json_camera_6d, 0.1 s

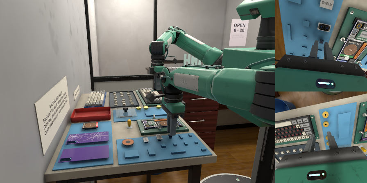R 107 -22 1025, 1 96 27, 15 26 -95, 36. L 128 148 717, 1 96 27, -20 -27 94, 18. Base. Camera 377, -1 -96 -27
{"right": {"position": [0.107, -0.022, 1.025], "rotation": [0.988, -0.054, 0.142, 0.152, 0.265, -0.952], "gripper": 0.036}, "left": {"position": [0.128, 0.148, 0.717], "rotation": [-0.980, 0.062, -0.187, -0.197, -0.267, 0.943], "gripper": 0.018}, "base": [0.000, 0.000, 0.000]}

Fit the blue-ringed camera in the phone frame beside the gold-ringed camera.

{"right": {"position": [0.107, -0.022, 1.025], "rotation": [0.988, -0.054, 0.142, 0.152, 0.265, -0.952], "gripper": 0.036}, "left": {"position": [0.128, 0.156, 0.720], "rotation": [-0.987, 0.054, -0.153, -0.162, -0.269, 0.949], "gripper": 0.018}, "base": [0.000, 0.000, 0.000]}
